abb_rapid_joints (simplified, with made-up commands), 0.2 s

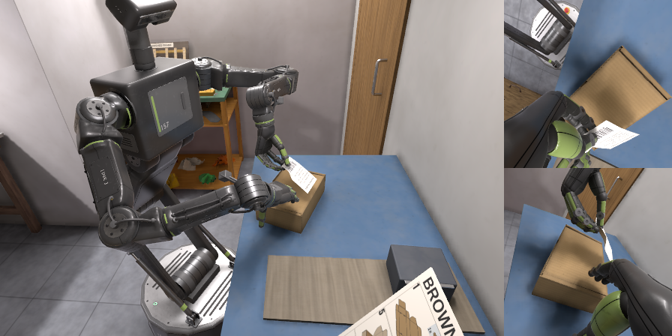R joints 52 31 -53 90 92 -68 -38, 471 -42 103, -10 19 -98, 16 97 18, 96, tips 15 -12 123, 21 106 124, 4 106 125, -12 107 121, -28 104 102. L joints 79 38 -79 123 70 -89 -101, 444 96 175, 79 -13 -60, 61 4 79, 0, tips 15 -42 124, 22 -52 125, 3 -55 124, -12 -50 122, -28 -52 109. Torso joints 428. Base. Camera 798 -650 694, -46 71 -54, 86 51 -6
T_ROB_R: MoveAbsJ [51.9,31.5,-53.1,89.5,91.6,-68.5,-38.2], v10, fine, tool0;
T_ROB_R: g_MoveTo 96.0;
T_ROB_R: Set_thumb [15.3,-12.3,122.8];
T_ROB_R: Set_index [21.1,106.1,124.0];
T_ROB_R: Set_middle [3.7,106.0,125.2];
T_ROB_R: Set_ring [-12.1,107.1,121.5];
T_ROB_R: Set_little [-27.6,104.4,102.2];
T_ROB_L: MoveAbsJ [78.7,37.6,-79.2,122.9,69.8,-88.9,-100.5], v10, fine, tool0;
T_ROB_L: g_MoveTo 0.0;
T_ROB_L: Set_thumb [15.0,-42.1,123.7];
T_ROB_L: Set_index [22.0,-52.2,125.0];
T_ROB_L: Set_middle [3.3,-54.9,124.2];
T_ROB_L: Set_ring [-12.3,-49.7,121.9];
T_ROB_L: Set_little [-27.6,-51.8,109.2];
Set_torso [427.6];
Set_base [0.0,0.0,0.0];

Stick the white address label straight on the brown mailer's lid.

T_ROB_R: MoveAbsJ [52.2,31.2,-53.2,89.4,91.5,-68.6,-37.8], v10, fine, tool0;
T_ROB_R: Set_thumb [15.3,-11.9,122.6];
T_ROB_R: Set_index [21.0,106.2,124.4];
T_ROB_R: Set_middle [4.1,105.4,125.6];
T_ROB_R: Set_little [-27.7,104.6,102.2];
T_ROB_L: MoveAbsJ [76.0,37.5,-81.2,124.0,65.9,-87.7,-98.3], v150, fine, tool0;
T_ROB_L: Set_thumb [16.4,-51.0,120.0];
T_ROB_L: Set_index [21.0,-45.5,122.3];
T_ROB_L: Set_middle [4.0,-51.7,122.8];
T_ROB_L: Set_ring [-12.3,-50.1,121.9];
T_ROB_L: Set_little [-27.6,-51.7,109.2];
